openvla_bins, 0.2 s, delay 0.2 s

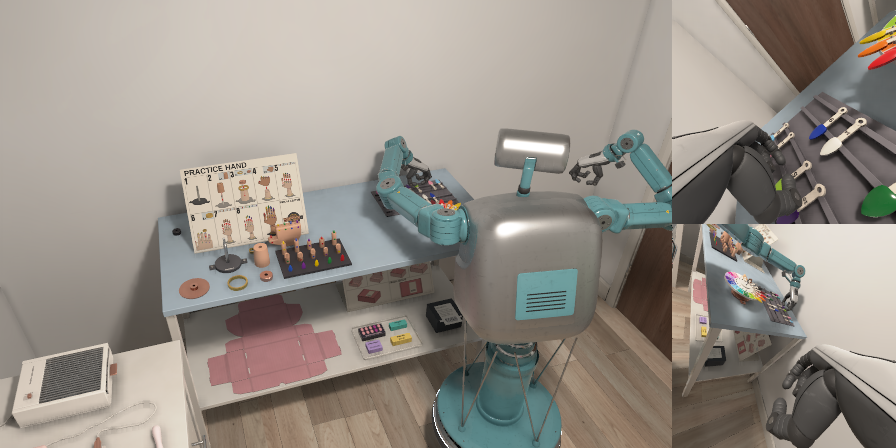R 896 -145 1990, 2 82 58, -81 -33 49, 8, tips 17 31 106, 18 63 108, 6 43 74. L 340 -158 2261, 2 81 58, -94 22 -27, 8, tips 18 -31 107, 18 -63 108, 6 -44 74. Base. Camera 1221, -2 -81 -58

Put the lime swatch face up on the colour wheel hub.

128 128 128 128 128 128 21 128 128 128 128 128 128 128 128 128 129 131 128 128 125 127 21 128 128 128 128 128 128 128 128 128 128 128 128
